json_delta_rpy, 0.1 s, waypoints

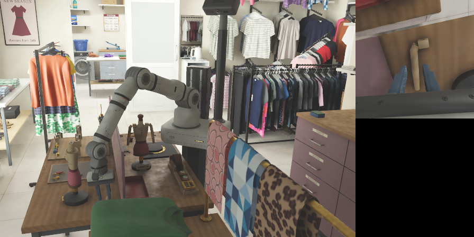R 644 -169 53, -5 9 -99, 48 -87 -10, 29. Base. Camera 1667 555 786, -90 -34 -29, -36 93 2

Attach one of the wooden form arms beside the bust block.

{"arm": {"position": {"x": -11.6, "y": -1.9, "z": -30.2}, "rotation": {"roll": 0.0, "pitch": 0.0, "yaw": 0.4}}}
